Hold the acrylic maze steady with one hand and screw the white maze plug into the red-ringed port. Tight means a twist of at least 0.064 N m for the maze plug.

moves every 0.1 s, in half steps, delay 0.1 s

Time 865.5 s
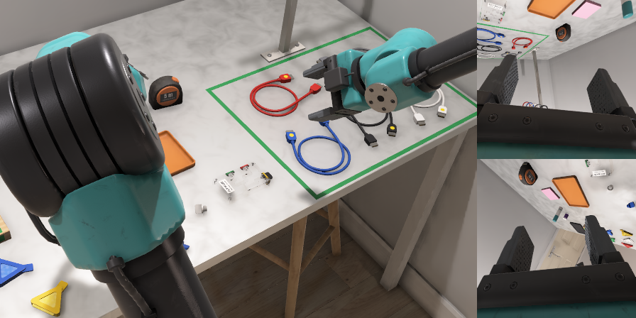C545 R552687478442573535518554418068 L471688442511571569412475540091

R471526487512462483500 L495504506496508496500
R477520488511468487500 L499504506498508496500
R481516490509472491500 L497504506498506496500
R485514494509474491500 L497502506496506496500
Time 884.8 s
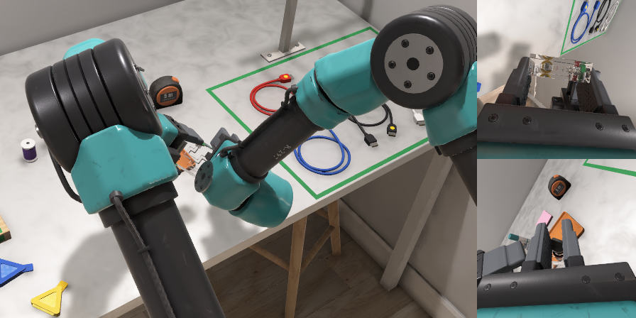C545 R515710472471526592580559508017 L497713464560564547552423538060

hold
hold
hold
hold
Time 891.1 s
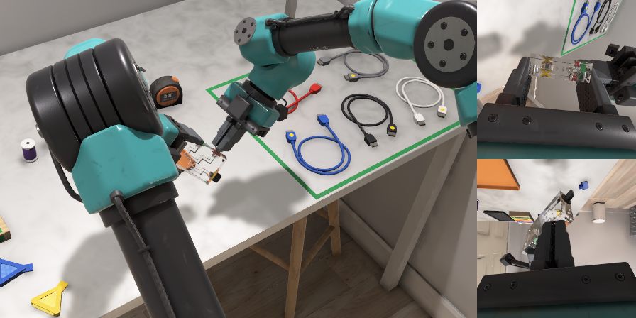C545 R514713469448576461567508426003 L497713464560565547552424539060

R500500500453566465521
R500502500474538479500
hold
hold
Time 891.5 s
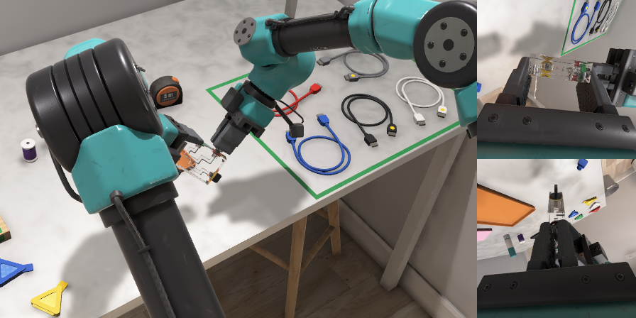C545 R514713469448576461525469408013 L497713464560565547552424539060

hold
hold
R500498500509488507500
R500498500530458523500
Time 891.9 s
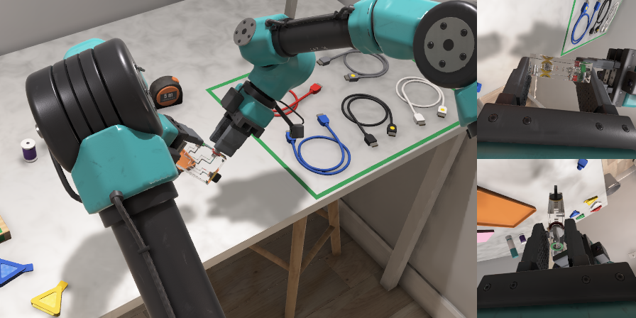C545 R514713469448576461524469408024 L497713464560565547552424539060

R500500500547432535500
R500502500554422540500
R500500500554420540500
R500500500554422540500
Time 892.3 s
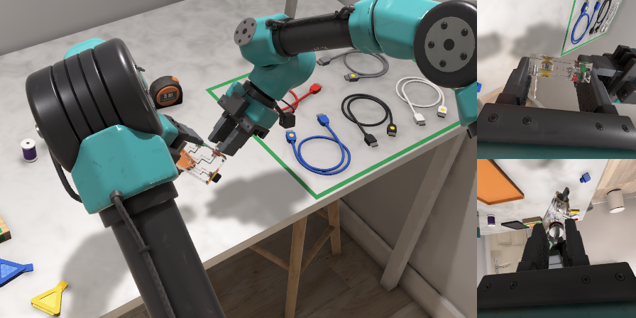C545 R514713469448576461564505424024 L497713464560565547552424539060

R500500500554422540500
R500500500554422540500
R500500500554422540500
R500500500556420540500
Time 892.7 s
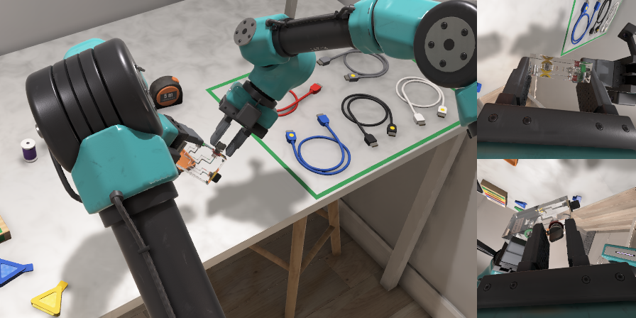C545 R514713469448576461585549482024 L497713464560565547552424539060

R500500500554420540500
R500500500554420540500
R500500500554422540500
R500500500554422540500
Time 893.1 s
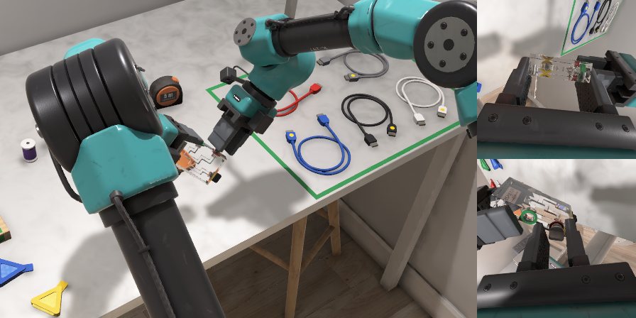C545 R514713469448576461556565551024 L497713464560565547552424539060

R500500500554420542500
R500500500554422540500
R500500500549432535476
R500500500528460521500
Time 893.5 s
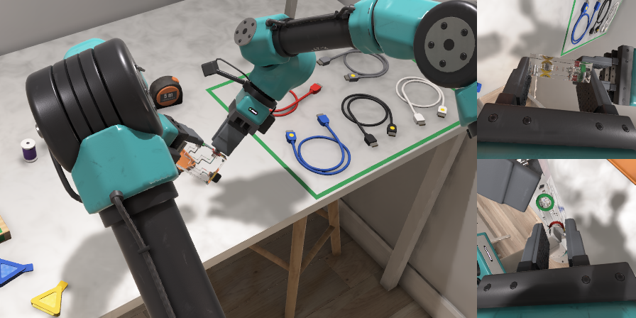C545 R514713469448576461496543590024 L497713464560565547552424539060

hold
hold
hold
hold
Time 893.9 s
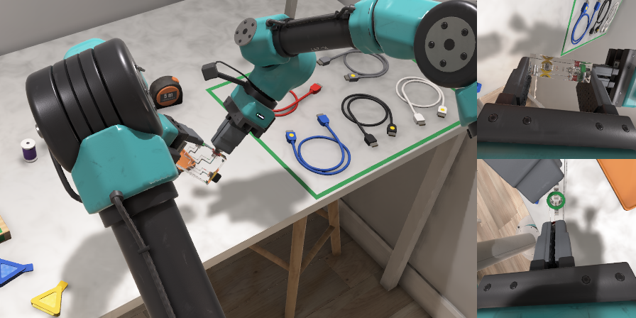C545 R514713469447576461476530592003 L497713464560565547552424539060

R500500500494510495500
R500500500474538479500
R500500500453566465500
R500500500446578460500
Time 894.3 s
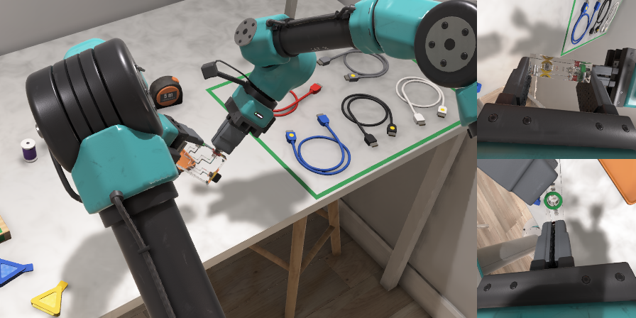C545 R514713469448576461490539591003 L497713464560565547552424538060

R500500500448578460500
R500500500446578460500
R500500500446578460500
R500500500446578460500
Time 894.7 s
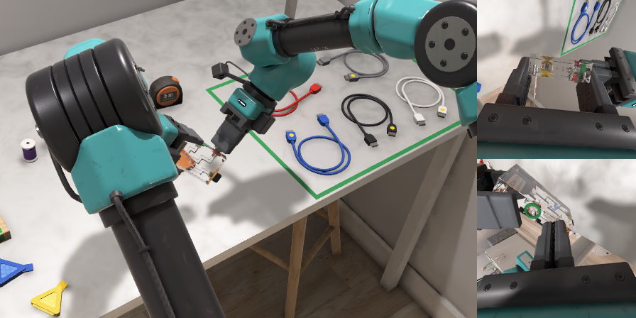C545 R514713469448576462552564557003 L497713464560564547552424539060

R500500500446578460500
R500500500444578460500
R500500500444578458500
R500500500446578460500
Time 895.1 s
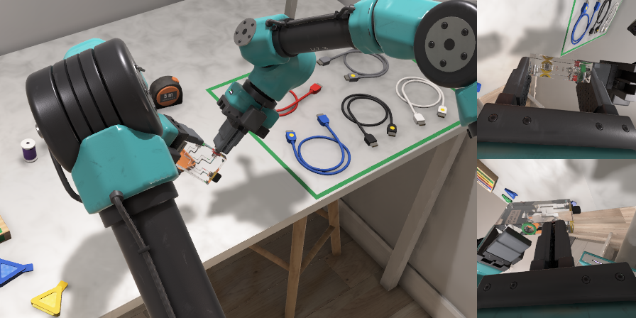C545 R514713469448576461584552488003 L497713464560565547552424539060

R500500500446580460500
R502500500446578460500
R500500500444578460500
R500500500444578460500 L498500500502500500500
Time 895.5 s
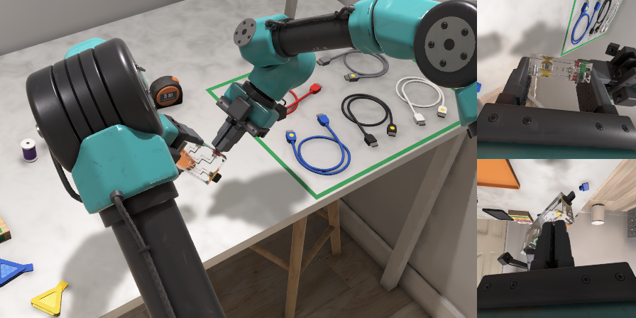C545 R514713469448576462568511428003 L497713464560565547552424539060

R500500500450572462500
R502500500470542479500
R502500500489514493500 L500498500
hold
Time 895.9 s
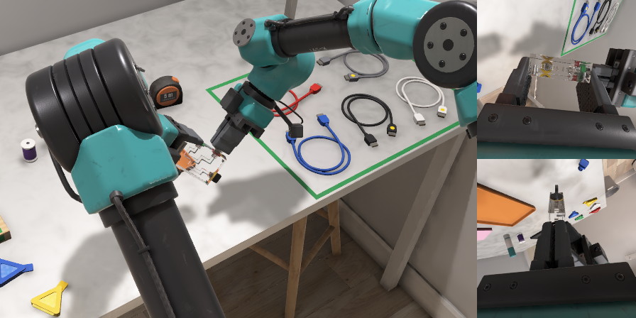C545 R514713469448576461525470408003 L497713464560565548552424539060

hold
R500500500500500500521
hold
hold
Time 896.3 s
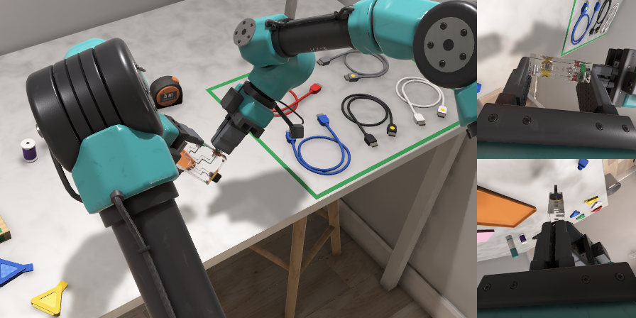C545 R514713469448576461524470408008 L497713464559565548552424538060

hold
R500500500506492505500
R500500500524464519500
R500500500543436533500
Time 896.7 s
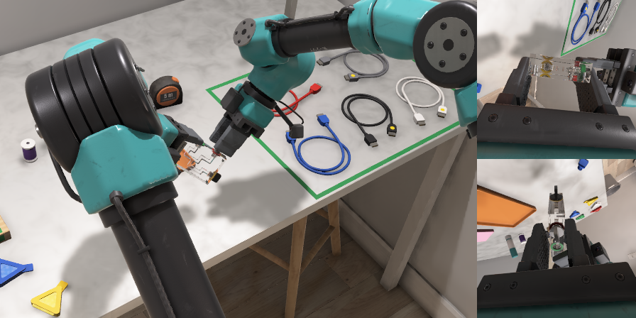C545 R514713469448576461527471408024 L497713464560564548552424538060

R500500500552422540500
R500500500554420540500
R500500500556422540500
R500500500554422540500
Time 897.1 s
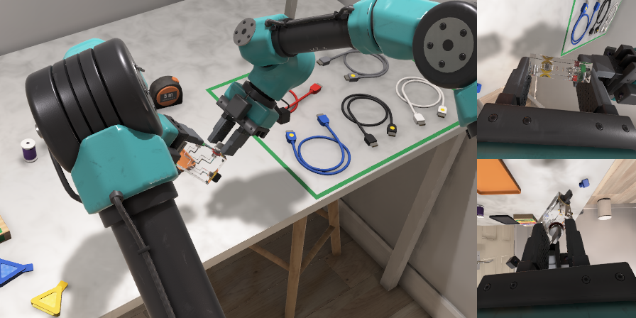C545 R514713469448576461573515433024 L497713464560565548552424538060

R500500500554420540500
R500500500554422540500
R500498500554422542500
R500500500554420540500
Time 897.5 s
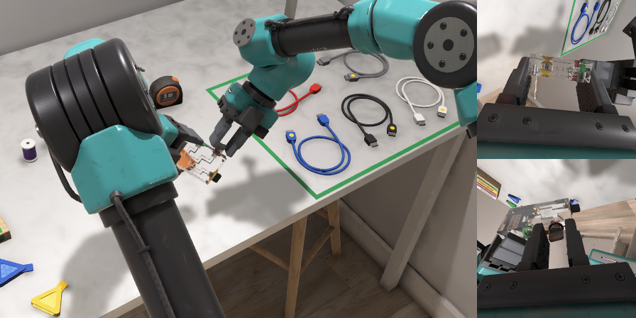C545 R514713469448576462583555496024 L497713464560564548552424538060

R500500500554420540500
R500500498554422540500
R500500500554422540500
R500500500554422540500
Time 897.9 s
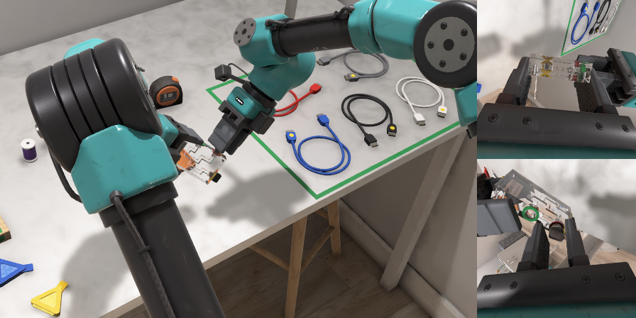C545 R514713469448576461546563562024 L497713464560565548552424538060

R500500500554422540500
R500500500550426538476
R500500500532454523500
hold
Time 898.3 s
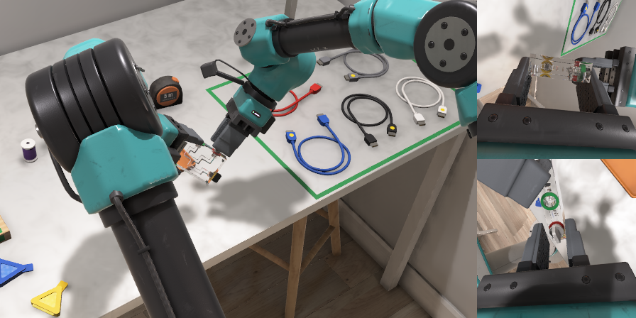C545 R514713469448576461484536592024 L497713464560565548552424538060

hold
hold
hold
R500500500496506498500
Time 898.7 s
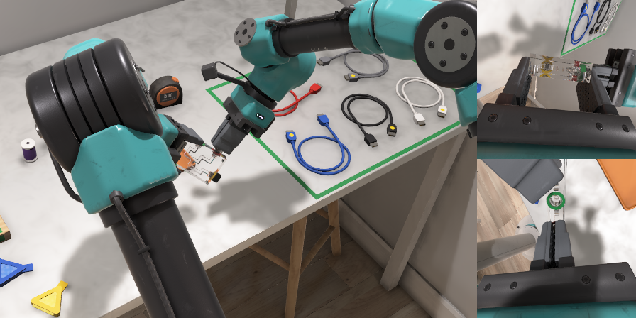C545 R514713469448576462476530592003 L497713464560565548552424538060

R500500500478532484500
R500500500457562467500
R500500500446576460500
R500500500446578460500
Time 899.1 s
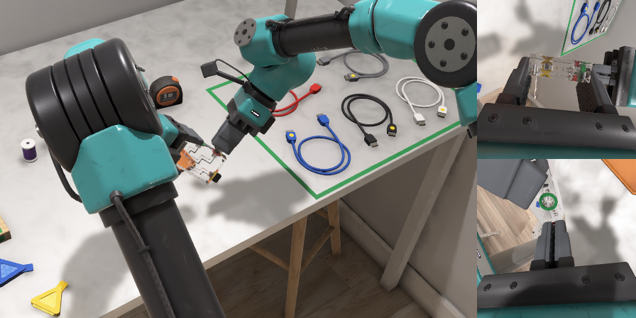C545 R514713469448576462503546589003 L497713464560565548552424538060

R500500500446578460500
R500500500446578460500
R500500500444578460500
R500500500446578460500
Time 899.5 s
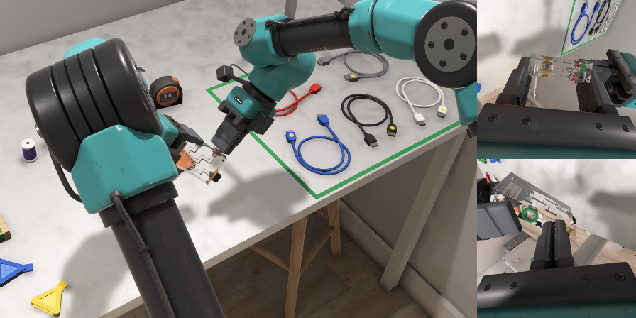C545 R514713469448576462562565544003 L497713464560565548552424539060

R500500500446578460500
R500500500446578460500
R500500500444578460500
R500500500446578462500
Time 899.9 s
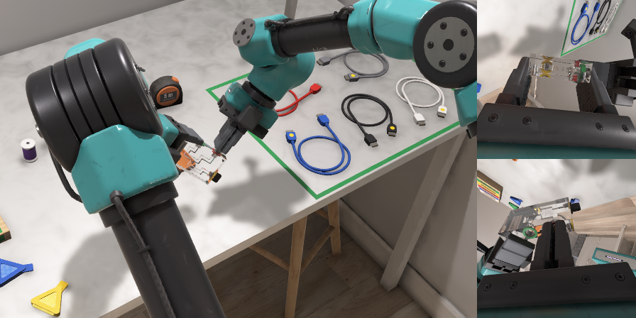C545 R514713469448576461586545475003 L497713464559565548552424539060

R500500500446578460500
R500500500446580460500
R500500500446578460500
R502500500448576462521
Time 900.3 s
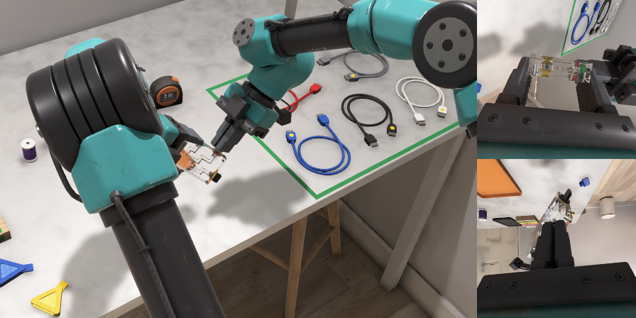C545 R514713469448576461560500420003 L497713464559565548552424539060

R500500500466548476500
R500500500487520491500
hold
R500500500504496502500
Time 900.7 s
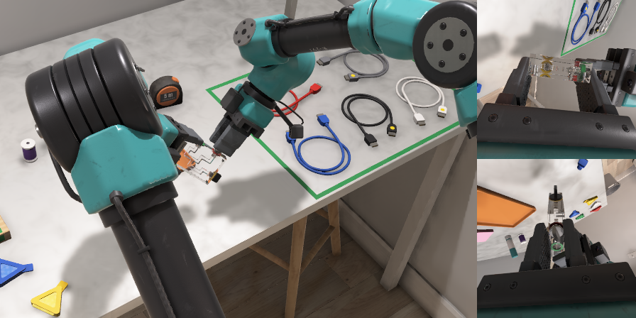C545 R514713469448576461524469408024 L497713464560565548552424538060

R500500500520468516500
R500500500541438531500
R500500500552424538500
R500500500554422540500
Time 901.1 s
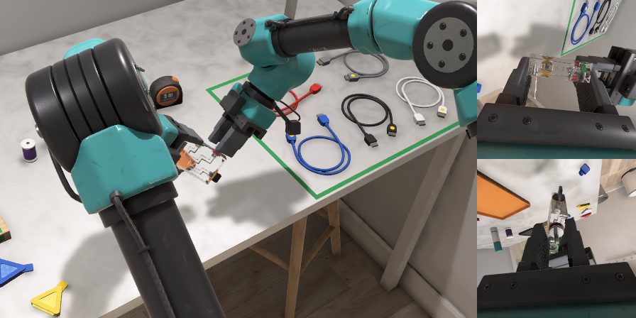C545 R514713469448576461547487413024 L497713464560565548552424538060

R500500500554422540500
R500500500554422540500
R500500500554422540500
R500500500554422540500
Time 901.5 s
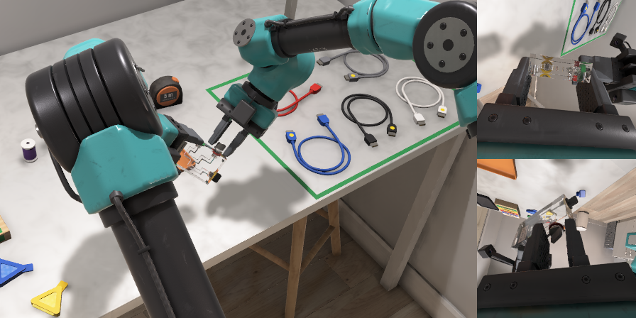C545 R514713469448576461584536459024 L497713464560564548552424538060

R500500500554420542500
R500500500554420540500
R500500500554422540500
R500498498554420540500
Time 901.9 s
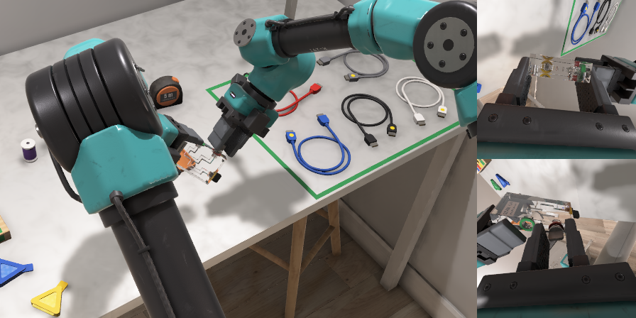C545 R514713469448576461572564528024 L497713464560565548552424538060

R500500500554420540500
R500500500554422540500
R500500500554422540500
R500500500554424540476
